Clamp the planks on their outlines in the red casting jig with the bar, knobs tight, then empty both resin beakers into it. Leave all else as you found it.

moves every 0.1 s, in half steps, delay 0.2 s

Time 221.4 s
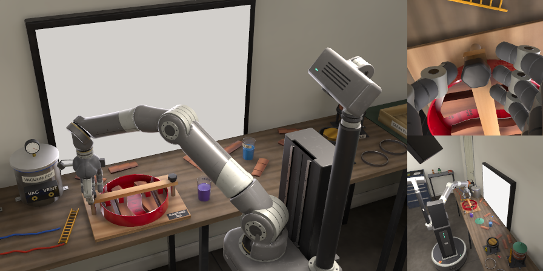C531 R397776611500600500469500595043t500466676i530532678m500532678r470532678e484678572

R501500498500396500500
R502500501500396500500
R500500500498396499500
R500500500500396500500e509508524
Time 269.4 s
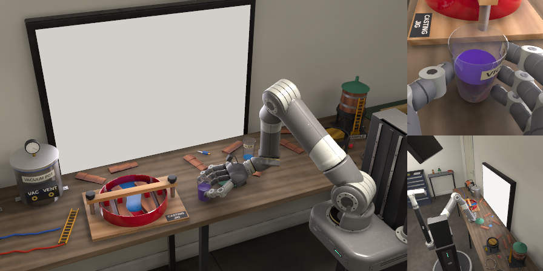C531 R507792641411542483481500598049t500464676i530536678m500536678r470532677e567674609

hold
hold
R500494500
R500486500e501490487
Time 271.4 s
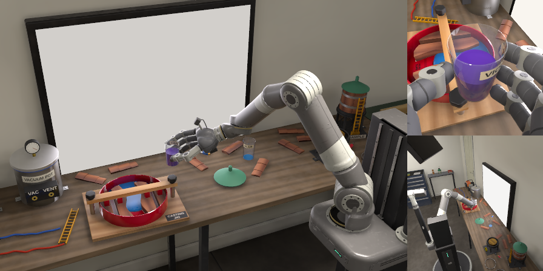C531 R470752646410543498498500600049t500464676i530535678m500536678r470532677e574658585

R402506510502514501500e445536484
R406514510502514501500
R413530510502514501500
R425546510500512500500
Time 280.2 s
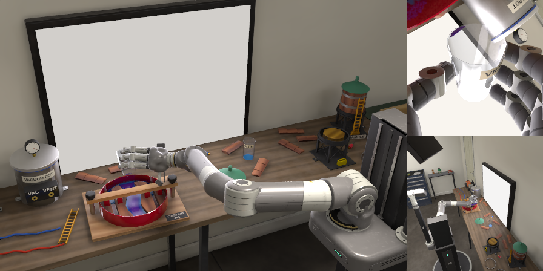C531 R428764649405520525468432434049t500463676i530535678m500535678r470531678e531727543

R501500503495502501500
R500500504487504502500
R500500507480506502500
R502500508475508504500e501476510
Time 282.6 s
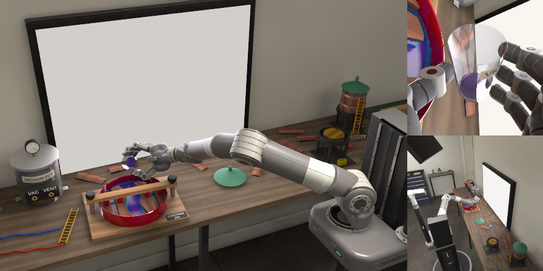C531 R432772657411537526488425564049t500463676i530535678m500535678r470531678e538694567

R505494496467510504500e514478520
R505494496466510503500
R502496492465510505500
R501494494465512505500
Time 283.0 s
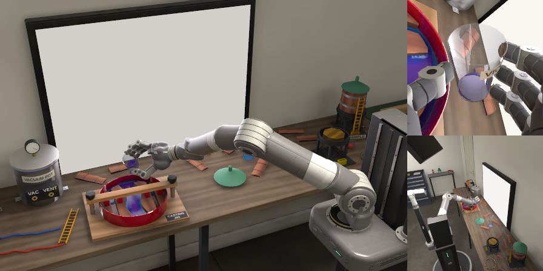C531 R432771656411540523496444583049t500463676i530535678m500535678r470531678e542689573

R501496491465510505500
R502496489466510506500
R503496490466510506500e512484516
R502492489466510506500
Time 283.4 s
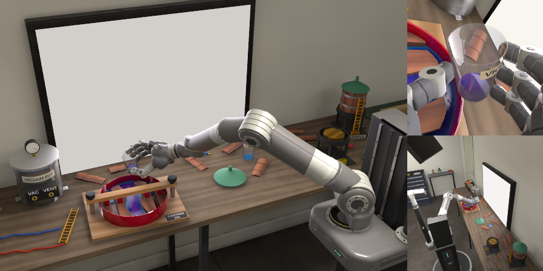C531 R433770654411541520506467594049t500463676i530535678m500535678r470531678e545684578

R500488488467510504500
R503480490467508504500
R511466488473506503500
R521452491480502502500
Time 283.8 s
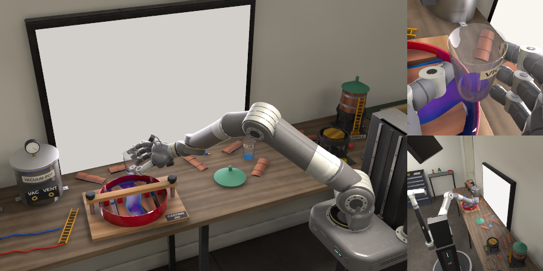C531 R433768652411542516513490599049t500463676i530535678m500535678r470531678e549680582

R533436491489498503500e544452500
R546426492495496501500e552446493
R561430491498492499500e559444495
R574444492501490498500
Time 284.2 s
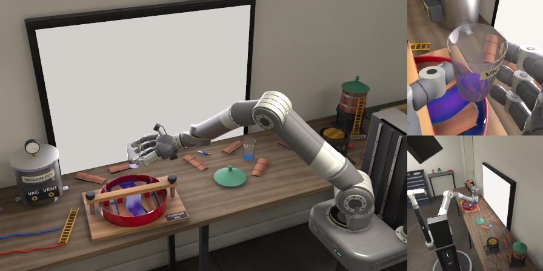C531 R441752649410542512513500599049t500463676i530535678m500535678r470531678e558670582

R586466492501486498500
R596484491500484500500
R603496490500484500500
R604500488498484499500
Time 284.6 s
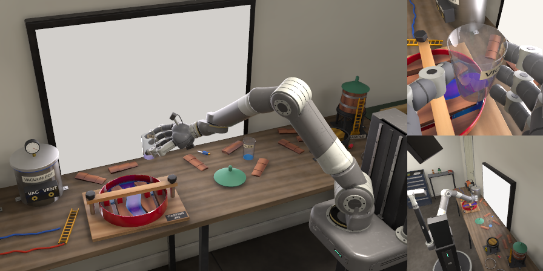C531 R461746647409542503503500600049t500464676i530535678m500535678r470531678e572659582

R605500487498484499500
R605502489500484500500
R600512491500486500500e533486507
R588526491501486498500
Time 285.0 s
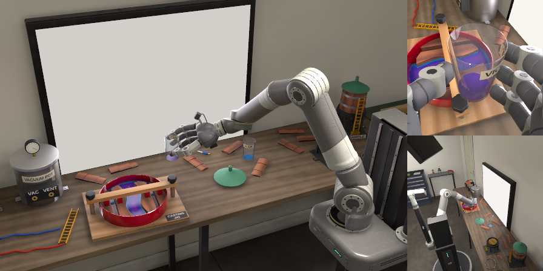C531 R481746644409542495494500600049t500464676i530535678m500535678r470531678e584653584

R572548491501488498500
R560568496500490500500
R546586497500492500500
R534596497498494499500
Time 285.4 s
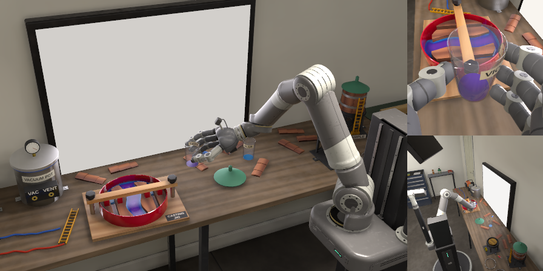C531 R499758642410542487485499599049t500464676i530535678m500535678r470531678e585653589

R528594495498496499500
R527584497500496500500
R522562499e464538535
R514542499
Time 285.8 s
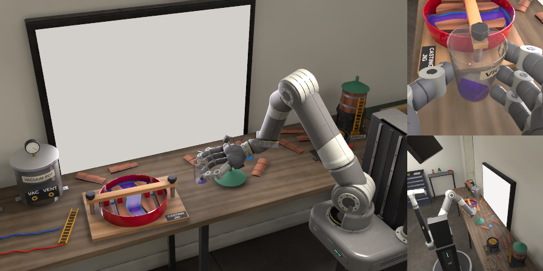C531 R505775641411542484482500598049t500464676i530535678m500535678r470531678e575663600

R506522497
hold
hold
hold
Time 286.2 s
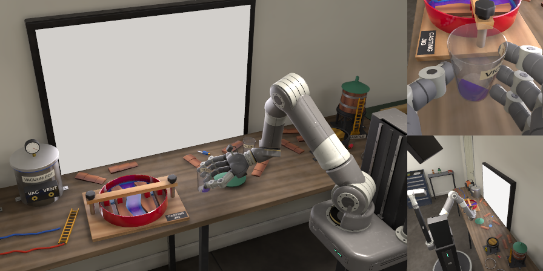C531 R507781641411542484482500598049t500464676i530535678m500535678r470531678e572666603

R500510500
R500520500
R500532500
R500536500
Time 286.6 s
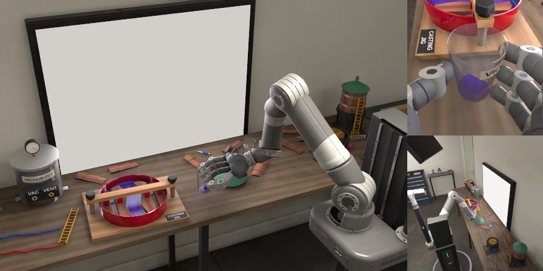C531 R507783641411542484482500598049t500464676i530535678m500535678r470531678e571668604

R500536500
R502530501
R500520500
R500510500t500508498i500495499m500495499r500498499
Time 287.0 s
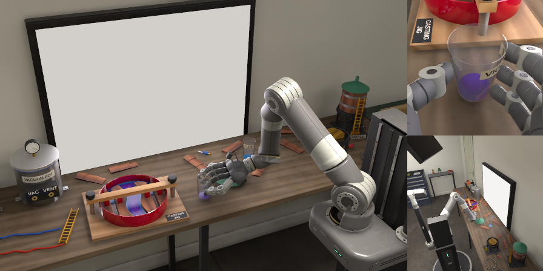C531 R507791641411542484482500598049t500464676i530535678m500535678r470531678e567673608

R500504500t500503500i500498500m500498500r500499500
Rt500499500i500501500m500501500r500501500
Rt500498500i500502500m500502500r500502500
R500498500500498500500t500497500i500504500m500504500r500504500
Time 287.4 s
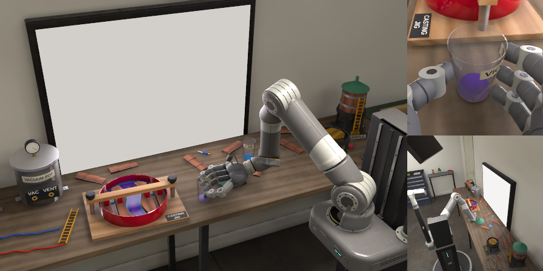C531 R507792641411542484482500598050t500463676i530536679m500536679r470532678e567674609

Rt500496500i500504500m500504500r500505500
R500500500t500488500i500511500m500511500r500514500
Rr500514500
Rr500511500
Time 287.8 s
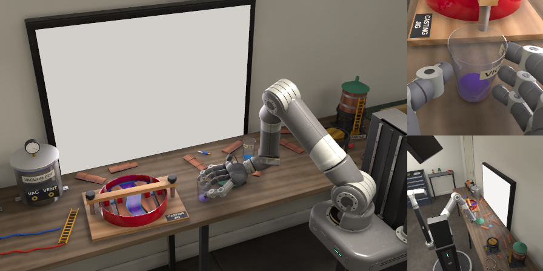C531 R507792641411542483481500598059t500458676i530541679m500541679r470538678e567674609

hold
hold
hold
hold
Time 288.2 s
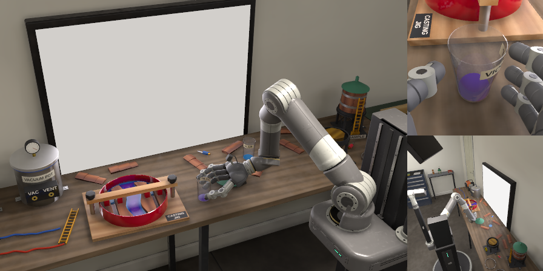C531 R506792641411542483481500598075t500450676i530548679m500548678r470548678e567674609

hold
R508494502
R517486503
R528474504
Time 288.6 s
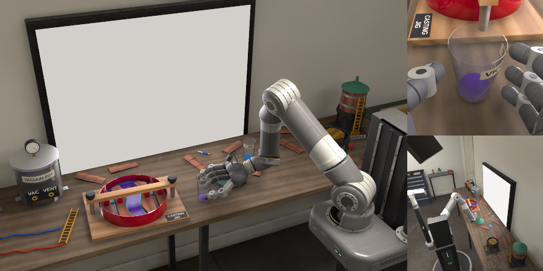C531 R507792641411542483481500598075t500450676i530548679m500548678r470548678e567674609

R537462508
R546446508e536460482
R550430510e545452470
R543418506
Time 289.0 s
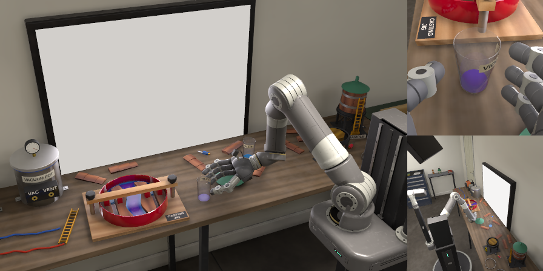C531 R516781643411542483482500598075t500450676i530548679m500548678r470548678e573667607

R534410506
R523410504
R511418502
R502436501
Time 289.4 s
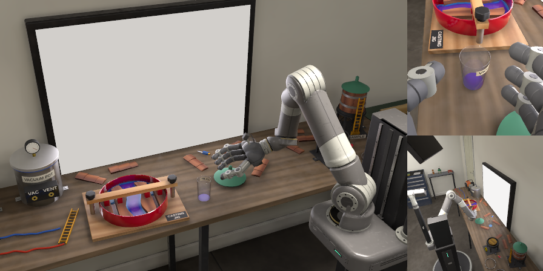C531 R523765644411542483482500598075t500450676i530548679m500548678r470548678e587655597

R501456503
R499478502
hold
R498500499
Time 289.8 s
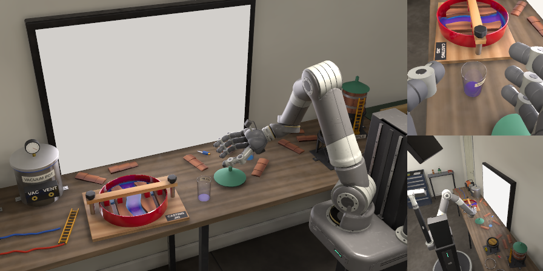C531 R523754645411543483481500598075t500450676i530548679m500548678r470548678e594650592

hold
hold
hold
hold
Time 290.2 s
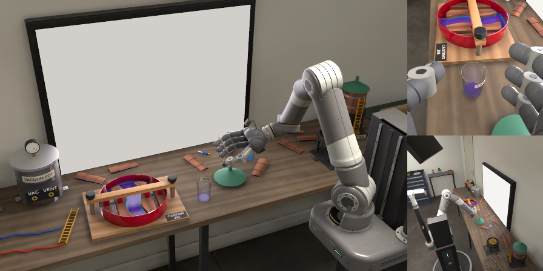C531 R523754644411542483481500598075t500450676i530548679m500548678r470548678e594650592

hold
hold
hold
hold
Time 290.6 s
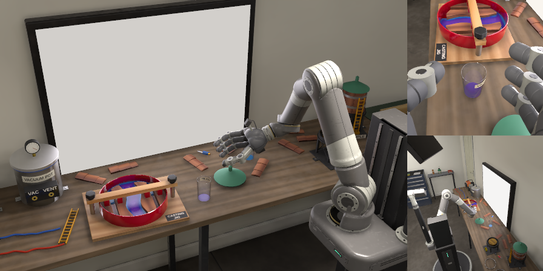C531 R523754644411542483481500598075t500450676i530548679m500548678r470548678e594651592

hold
hold
hold
hold
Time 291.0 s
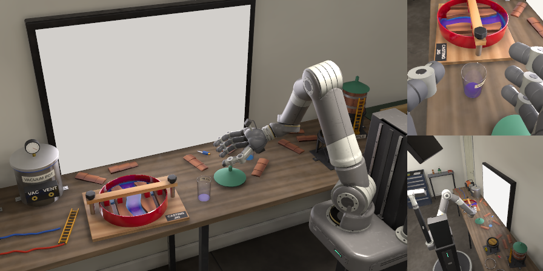C531 R523754644411542483481500598075t500450676i530548679m500548678r470548678e594651592

hold
hold
hold
hold
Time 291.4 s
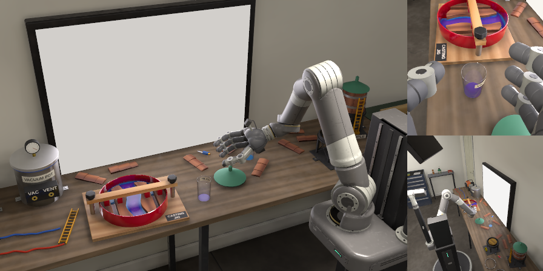C531 R523754644411542483481500598075t500450676i530548679m500548678r470548678e594651592

done
